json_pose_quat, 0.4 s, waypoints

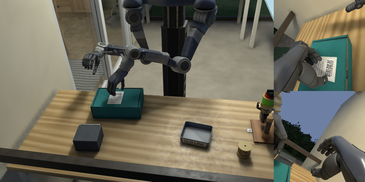R 437 -365 205, 86 9 -49, 49 5 87, 50, tips 15 14 124, 21 79 125, 4 79 125, -13 79 122, -28 82 109. L 487 -208 120, 0 0 -100, -72 70 0, 46, tips 15 -16 124, 21 -77 126, 4 -78 125, -12 -78 122, -27 -80 109. Camera 1606 329 1030, -75 -28 -60, -29 95 -9
{"right": {"position": [0.437, -0.365, 0.205], "rotation": [0.337, 0.581, 0.641, 0.372], "gripper": 0.050, "thumb": [0.015, 0.014, 0.124], "index": [0.021, 0.079, 0.125], "middle": [0.004, 0.079, 0.125], "ring": [-0.013, 0.079, 0.122], "little": [-0.028, 0.082, 0.109]}, "left": {"position": [0.487, -0.208, 0.120], "rotation": [0.001, 0.390, -0.921, 0.000], "gripper": 0.046, "thumb": [0.015, -0.016, 0.124], "index": [0.021, -0.077, 0.126], "middle": [0.004, -0.078, 0.125], "ring": [-0.012, -0.078, 0.122], "little": [-0.027, -0.080, 0.109]}}

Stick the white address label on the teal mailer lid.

{"right": {"position": [0.437, -0.365, 0.206], "thumb": [0.014, 0.014, 0.124], "index": [0.021, 0.080, 0.125], "middle": [0.004, 0.079, 0.126], "ring": [-0.013, 0.080, 0.122]}, "left": {"position": [0.476, -0.179, 0.178], "rotation": [-0.015, 0.457, -0.889, 0.032], "gripper": 0.064, "thumb": [0.015, -0.007, 0.124], "index": [0.021, -0.087, 0.125], "middle": [0.004, -0.087, 0.125], "ring": [-0.012, -0.086, 0.122], "little": [-0.027, -0.089, 0.109]}}
